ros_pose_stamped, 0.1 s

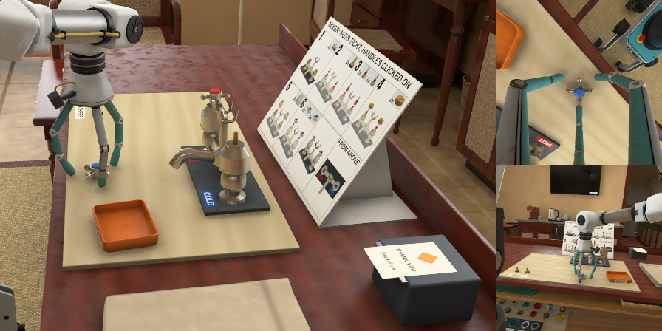R 418 -233 26, 0 0 -100, -17 99 0, 79, tips 0 -42 200, 36 21 199, -46 27 200. Base. Camera 298 -1375 626, 31 83 -45, 94 -33 6
pose: {position: {x: 0.4179, y: -0.2329, z: 0.0257}, orientation: {x: -0.086, y: 0.996, z: -0.001, w: 0.002}}
gripper: {position: 0.0790}
thumb: {thumb_x: 0.0000, thumb_y: -0.0422, thumb_z: 0.1997}
index: {index_x: 0.0364, index_y: 0.0211, index_z: 0.1992}
middle: {middle_x: -0.0462, middle_y: 0.0267, middle_z: 0.1996}
base: {forward: 0.0000, left: 0.0000, turn_left: 0.000}

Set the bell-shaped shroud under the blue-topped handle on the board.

gripper: {position: 0.0765}
thumb: {thumb_x: 0.0000, thumb_y: -0.0424, thumb_z: 0.1997}
index: {index_x: 0.0369, index_y: 0.0216, index_z: 0.1991}
middle: {middle_x: -0.0422, middle_y: 0.0237, middle_z: 0.1996}
base: {forward: -0.0002, left: 0.0000, turn_left: 0.000}
